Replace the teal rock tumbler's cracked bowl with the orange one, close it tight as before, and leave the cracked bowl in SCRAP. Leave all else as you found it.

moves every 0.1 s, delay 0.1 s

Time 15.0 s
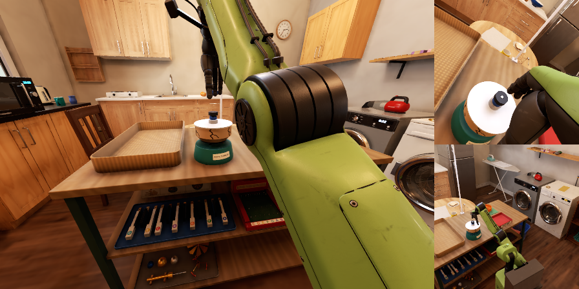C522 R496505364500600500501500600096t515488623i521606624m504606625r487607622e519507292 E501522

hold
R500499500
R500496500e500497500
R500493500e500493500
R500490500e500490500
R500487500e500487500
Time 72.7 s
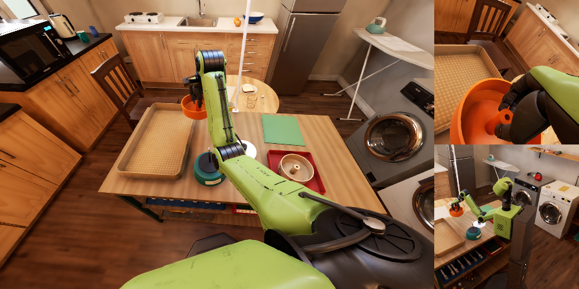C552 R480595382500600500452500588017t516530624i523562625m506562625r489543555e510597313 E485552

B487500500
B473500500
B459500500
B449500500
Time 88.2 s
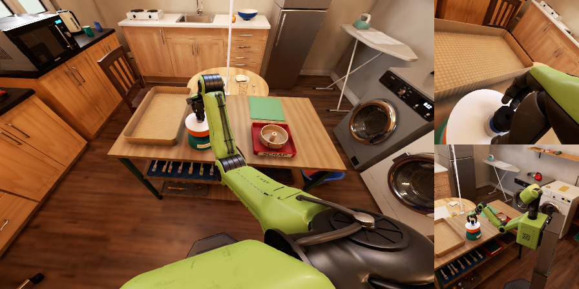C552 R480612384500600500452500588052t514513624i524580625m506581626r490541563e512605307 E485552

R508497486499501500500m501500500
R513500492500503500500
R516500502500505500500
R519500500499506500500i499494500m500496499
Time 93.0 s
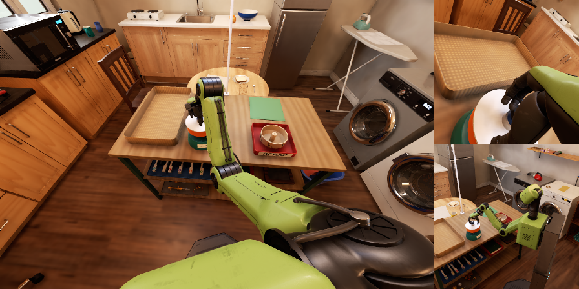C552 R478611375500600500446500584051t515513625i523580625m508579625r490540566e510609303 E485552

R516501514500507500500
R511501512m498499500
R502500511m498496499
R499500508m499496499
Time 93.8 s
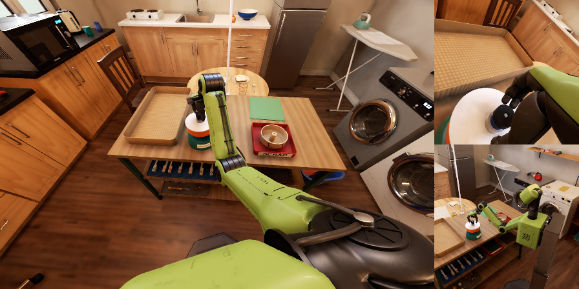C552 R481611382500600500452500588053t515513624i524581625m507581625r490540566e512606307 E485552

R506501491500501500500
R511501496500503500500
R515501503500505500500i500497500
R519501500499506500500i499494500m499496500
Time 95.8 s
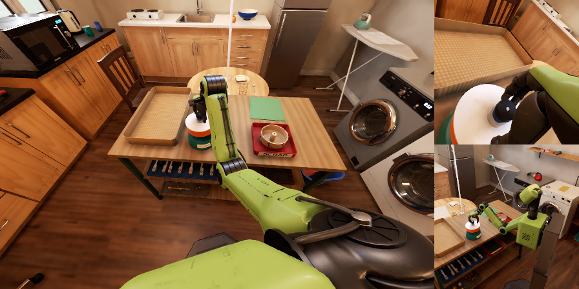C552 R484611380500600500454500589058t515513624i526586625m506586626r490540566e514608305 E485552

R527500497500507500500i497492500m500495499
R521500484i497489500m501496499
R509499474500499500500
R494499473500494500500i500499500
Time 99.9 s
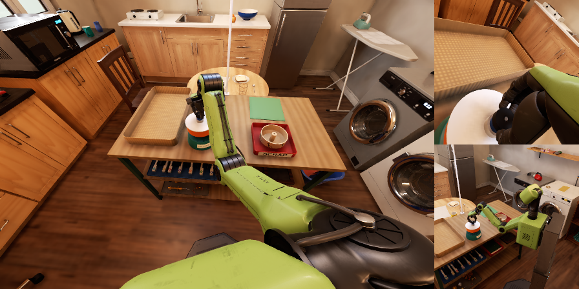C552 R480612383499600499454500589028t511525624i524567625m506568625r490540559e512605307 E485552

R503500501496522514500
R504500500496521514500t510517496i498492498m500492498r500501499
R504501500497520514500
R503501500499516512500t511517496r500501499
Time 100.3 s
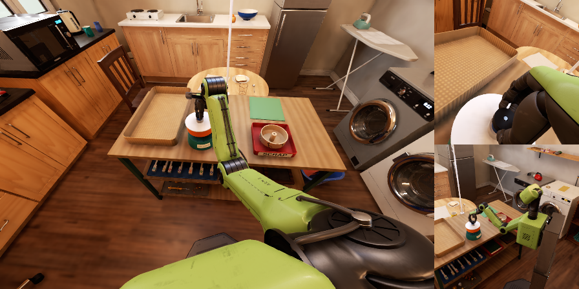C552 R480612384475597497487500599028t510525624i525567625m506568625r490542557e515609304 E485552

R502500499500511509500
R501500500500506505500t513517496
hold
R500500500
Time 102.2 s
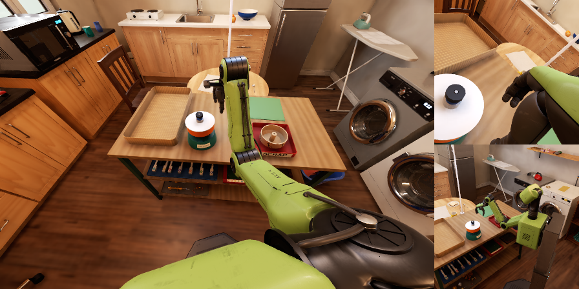C552 R505597381499600500480500598060t515509624i524584625m507584625r490540565e526604313 E485552

hold
hold
hold
hold
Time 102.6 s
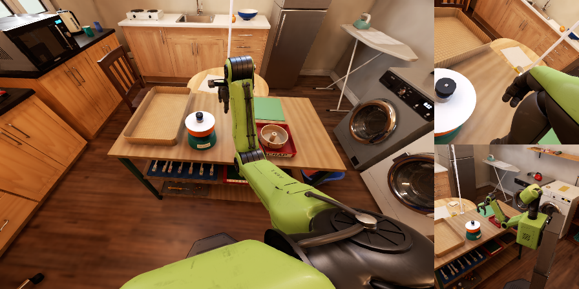C552 R509597381500600500483500599060t515509624i524584625m507584625r490540566e528604313 E485552

hold
hold
hold
hold
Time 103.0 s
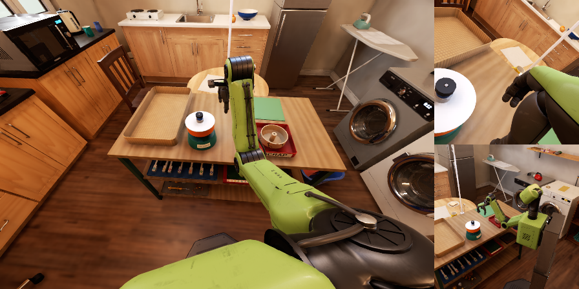C552 R509597381500600500483500599060t515509624i524584625m507584625r490540566e528604313 E485552

hold
hold
hold
hold
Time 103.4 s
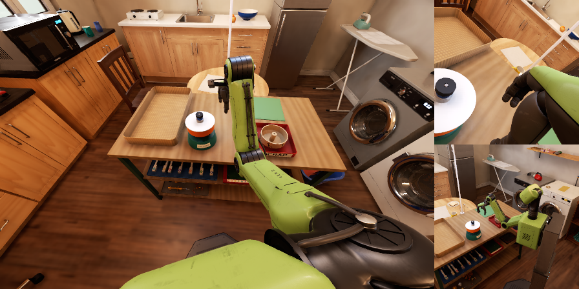C552 R509597381500600500483500599060t515509624i524584625m507584625r490540566e528604313 E485552

done
